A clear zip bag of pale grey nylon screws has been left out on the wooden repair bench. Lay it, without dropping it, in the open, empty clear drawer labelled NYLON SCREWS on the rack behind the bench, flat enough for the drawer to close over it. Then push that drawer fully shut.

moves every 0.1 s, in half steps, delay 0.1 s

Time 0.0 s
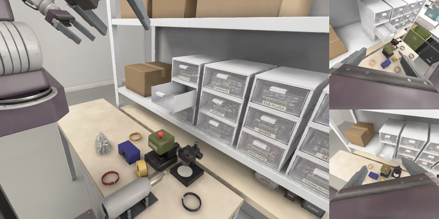C526 R476501369532560574594486470110e406441355 L416515454577563493489503401110e352441405

hold
L501508502501502504500
R501500502 L505520503503506510500
L508536507505512516500
L510550510509516521500
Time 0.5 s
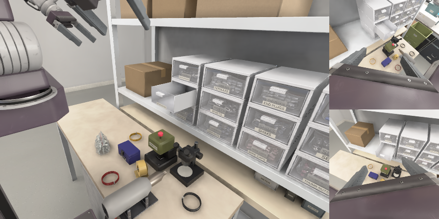C526 R476501369532559574594486470110e406441355 L417519454573568491484504401110e352440409

L510560512511518527500
L510564512516518529500
L509566511517518527500
L508568509519518526500
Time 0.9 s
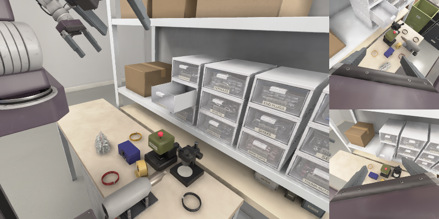C526 R476501369532560574594486470110e406441355 L419533456557581489470509405110e355440419

L505568509520520525500
L505568509520520525500
L505570509522520524500
L503570507522522521500
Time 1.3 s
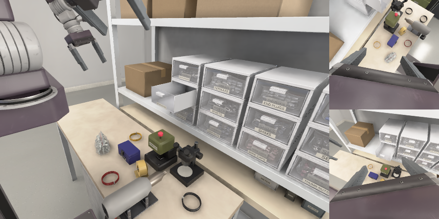C526 R476501369532560574594486470110e406441355 L421548458540591495454515413110e363441428

L502572506522524521500
L501572504524524520484
L500574503522524518500
L497576503524526517500
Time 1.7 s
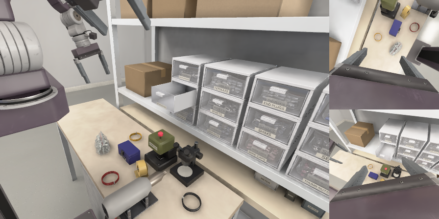C526 R476501369532560574594486470110e406441355 L421563459526596504437520425094e375445434

L496580501523528515500
L496584495520528512500
L494592492519530510500
L494598487516532507500
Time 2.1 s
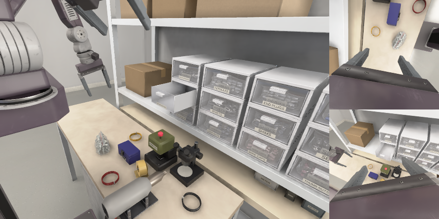C526 R476501369532560574594486470110e406441355 L420581458518597514421523443094e392454440

L494602479510530502500
L490606475503526497500
L486606470499522493500
L484604467494516489500
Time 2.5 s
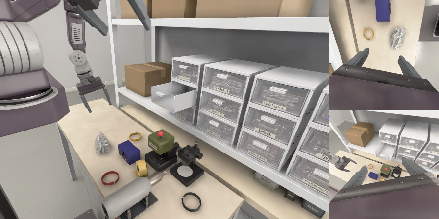C526 R476501369532560574594486470110e406441355 L419603453521597514411525461094e409474446

L481596467489508486500
L481586467487502484500
L483568473487498484500
R497498500 L486548480490496488500
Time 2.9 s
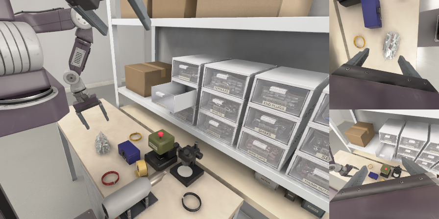C526 R476501369532560574594486470110e406441355 L416622446531595506413531462094e414498455

L491526489
L496510495
hold
hold
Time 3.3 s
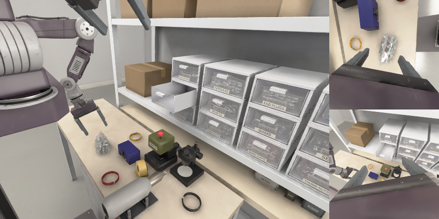C526 R476501369532560574594486470110e406441355 L415625445534594504414533460094e414504457

hold
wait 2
L498498501
hold
hold
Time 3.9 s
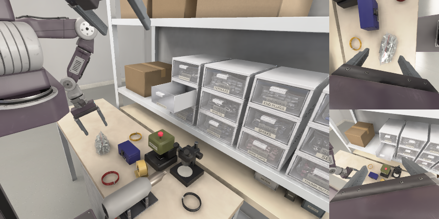C526 R476501369532560574594486470110e406441355 L415625445534594504414533460094e414503458

L498502501
L503520500
L507542499
L510558500
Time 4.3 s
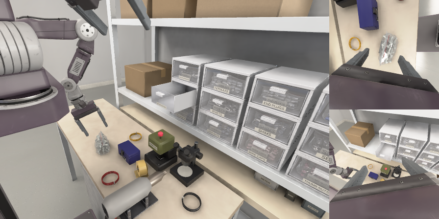C526 R476501369532560574594486470110e406441355 L415629445534594504414532460094e414508457

L511566501499502498500
L510568500
L510564500500500500500
L508550501
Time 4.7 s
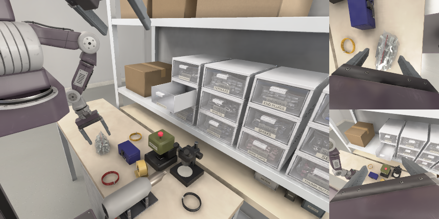C526 R476501369532560574594486470110e406441355 L418644445534594503414533461094e415521456

L506538501500500500460
L503522500500500500460
L500512500500500500460
L500504500500500500460
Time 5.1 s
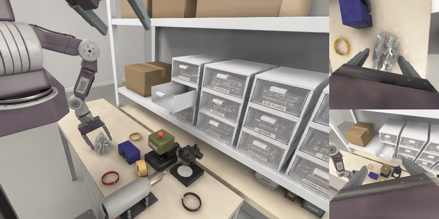C526 R476501369532560574594486470110e406441355 L419649445534594503414532461062e414526455

L500500500500500500490
L500498500500500500490
L498500501500500500490
L498500501500500500490
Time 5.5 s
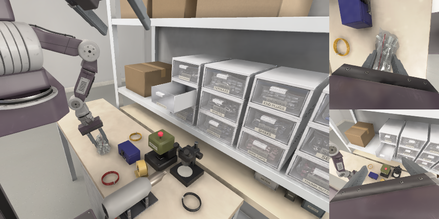C526 R476501369532560574594486470110e406441355 L419649445534594503414532461045e414526455

L498500501500500500490
L500498500500500500490
L500500500500500500490
L500500500500500500490
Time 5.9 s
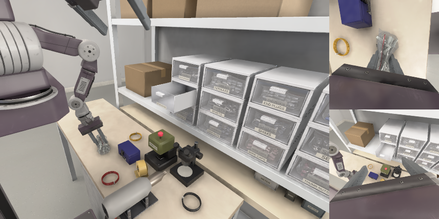C526 R476501369532560574594486470110e406441355 L419649445534594503414532461029e414526455

L500500500500500500490
L500498500500500500490
hold
L498500501500500500492
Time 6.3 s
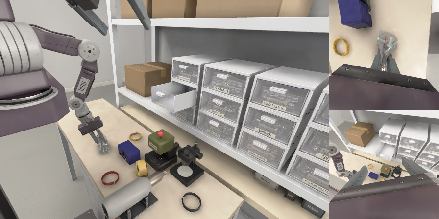C526 R476501369532560574594486470110e406441355 L419649445534594503414532461018e414526455

L497488500500500500496
L494468499500500500496
L495442497498498504496
L501418494495498509500
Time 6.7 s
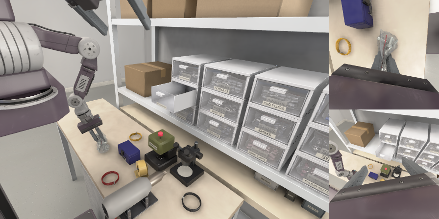C526 R476501370532560574594486470110e406441355 L418643445533594503414531460015e415520455

L512402490494498512496
L524396485494502512500
L536398481496504508500
L548400479499506506500
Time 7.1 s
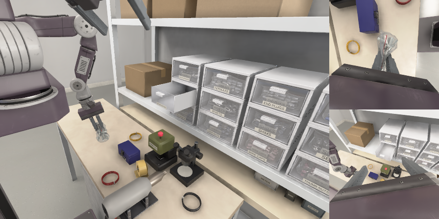C526 R476501369532560574594486470110e406441355 L423623443525597499412523459015e417495449

L555402479501508502500
L559404481503508497500
L562408481505506493500
L565410481505506493500
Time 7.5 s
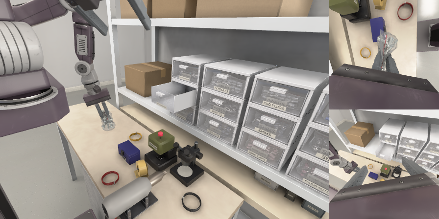C526 R476501369532560574594486470110e406441355 L435603438526597501410525464015e413474437

L569412480505504491500
L573414482505504491500
L576416482506502488500
L577416484506500488500
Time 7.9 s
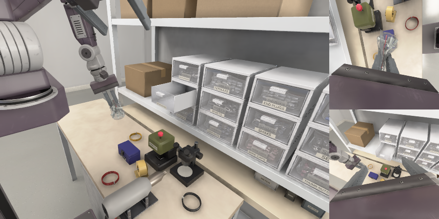C526 R476501369532560574594486470110e406441355 L450585435532595504411532468014e405461427

L579418483504498486500
L580420484503496487500
L582424487503494487500
L586424489504492489500
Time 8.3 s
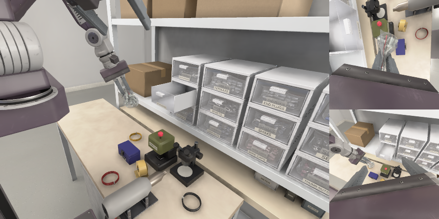C526 R476501369532560574594486470110e406441355 L467568431540592508415540466014e400456422

L589428492502490490500
L591430498501488489500
L595438506501482489500
L597444514501478492500
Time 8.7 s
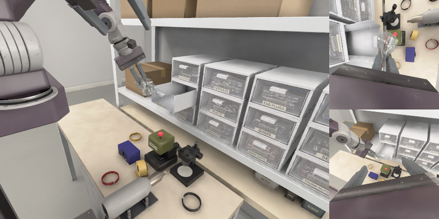C526 R476501369532560574594486470110e406441355 L486554431544589513421545459014e403459420

L593456522501474492500
L585472532499472493500
L568486533501474494500
L544494529502480496500
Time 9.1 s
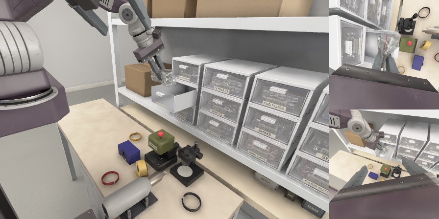C526 R477501369532560574594486470110e406441355 L504548436543588521431547445014e413470420

L522498518500488497500
L506498508
hold
hold
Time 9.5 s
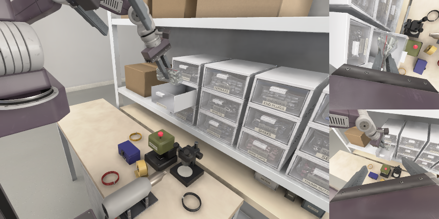C526 R477501369532560574594486470110e406441355 L507548438543587523435548441014e415473420

hold
hold
hold
hold
L509510511
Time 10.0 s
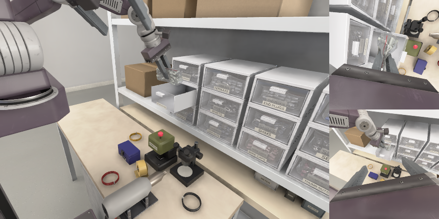C526 R477501369532560574594486470110e406441355 L507549438543587523435548442014e415473420

L520522522
L527536527
L527542527
L519548520
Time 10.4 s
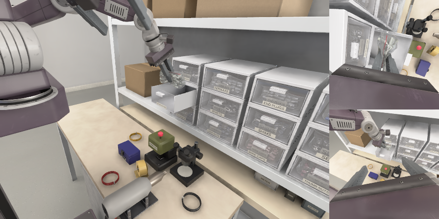C526 R477501369532560574594486470110e406441355 L512556443543587523434547441014e420483422

L511548514
L508548509
L506546508
L506548508
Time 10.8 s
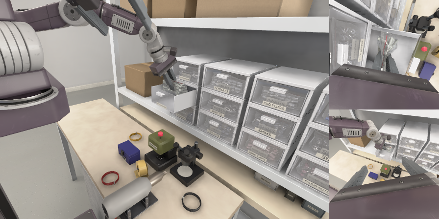C526 R477501369532560574594486470110e406441355 L515566445543587523434548441014e423492424

L503548507
L503540507
L504530505502500499524
L500516503
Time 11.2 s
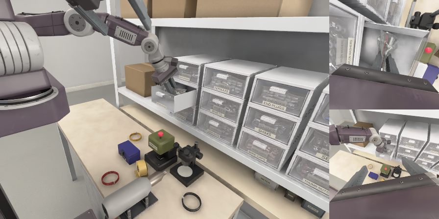C526 R477501369532560574594486470110e406441355 L516576447543587524435548442032e425500424

L498504501
hold
hold
hold
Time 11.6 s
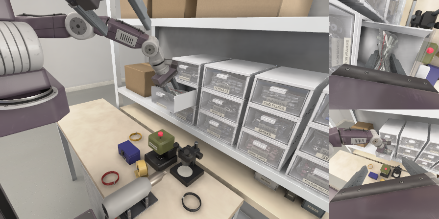C526 R477501369532560574594486470110e406441355 L516576447543587524435548442038e425501424

hold
L497498500
hold
L496496498
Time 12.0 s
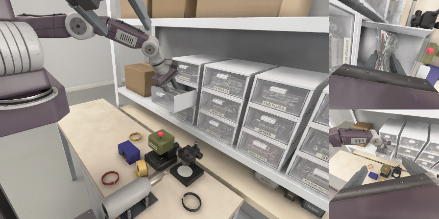C526 R477501369532560574594486470110e406441355 L516576447543587524435548442038e425501424

hold
hold
hold
R514504511504500502500 L490480498
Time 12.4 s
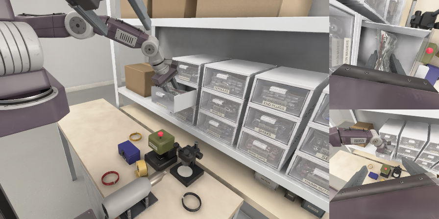C526 R477501369532560574594486470110e406441355 L516576446543587524435548442038e425500424

R535508521508502507460 L483460495499500498500
R555512533513504510460 L480444491497502497500
R570514541514504511460 L480442488496502498500
R578518552514506511460 L479444484491504495500
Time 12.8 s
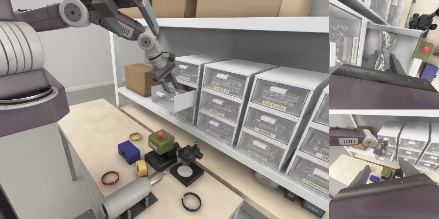C526 R487504375529556578595495468070e415440348 L513566445545587522435549442038e422487424

R580518561512508511460 L479450481486506489500
R577518569510510510460 L475454479483506483500
R573516574509510508460 L471460474484506480500
R570516577508512507466 L464466468486504480500
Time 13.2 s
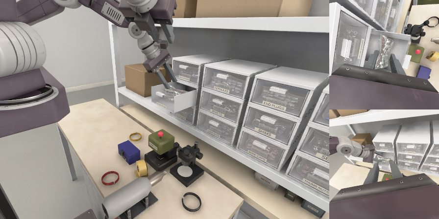C526 R504508389528553580593505464025e430441345 L509557440555582511438550439038e414472425

R569516578508512507500 L460472460488504479462
R564516579509514508500 L455482454494502479500
R564518582508516509500 L455492454496500480500
R561518585506518508500 L455506454503498482500
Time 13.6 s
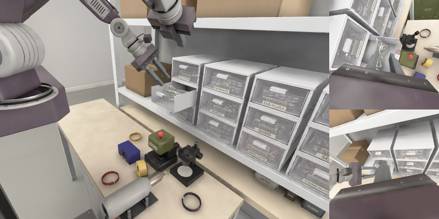C526 R518512406532551580589513456000e442444348 L501553431568573506445556438003e406462422

R556518588508518509500 L459518459512498483500
R552520589508520509500 L463528471519496485500
R552522589509522511500 L472532479521496488500
R547524590509526511500 L480536488521496491500
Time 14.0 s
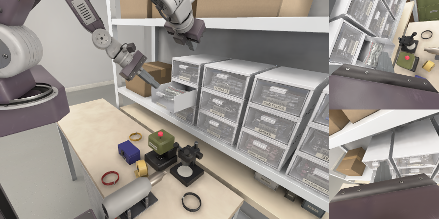C526 R530517424538550578581522446000e452450357 L494558424575564516454568444000e406462415

R543526591509528514500 L485536494522496492500
R536530589510528515500 L492536499523494494500
R531534583508530516500 L496534501523494494500
R521532568508528516500 L498530504519496495500
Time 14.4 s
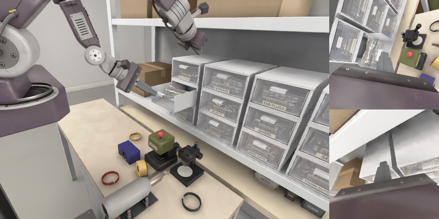C526 R538524443547551572566534433000e458457368 L492566424577557529459579454000e412470408

R513526551507526515500 L498520504515496496500
R505520535506520511500 L497510503
R500512523503512507500
R499504511
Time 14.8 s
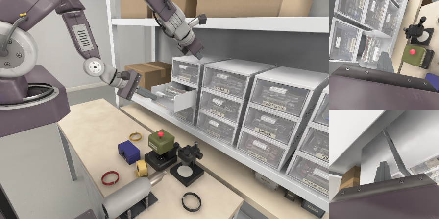C526 R541529451552552568553542426000e459461375 L493569424577554534461582459000e415474406

R497500503500502500500
R497498500
hold
hold
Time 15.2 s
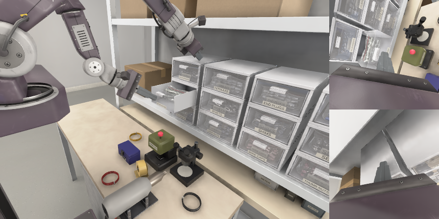C526 R541529451552552567552542426000e459461375 L493569424577554534461582459000e415474406

R497504500 L497498500502500499500
R498516501
R500524500
R499526498
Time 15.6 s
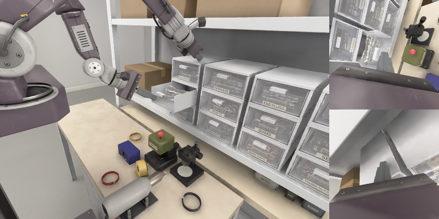C526 R541530451553551568553542427000e460462376 L492569424578553534461583459000e415474405

R500530500
hold
R500530500
hold
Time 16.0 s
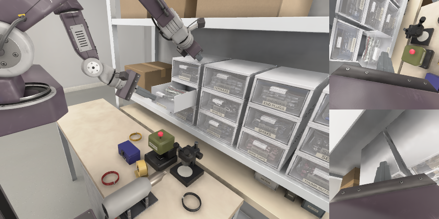C526 R541530451554550568554543427000e460462376 L492569424578553534462583459000e415474406

hold
L513500513
L526500523
L538502534
R500528500 L546502540
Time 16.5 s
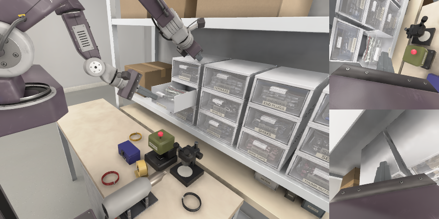C526 R541530451554550568554543427000e460462376 L495569426578553534462583459000e416476408

R500526500 L551502546
L557502551
L558500553
L558500553
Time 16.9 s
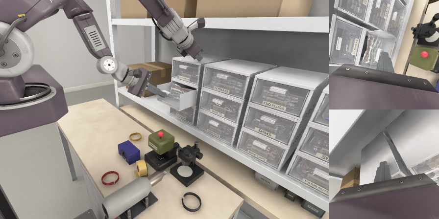C526 R541530451553550568553543427000e460462376 L505569435578553534461583459000e419479415

L557500551
L552500548
L543500540
L534500532
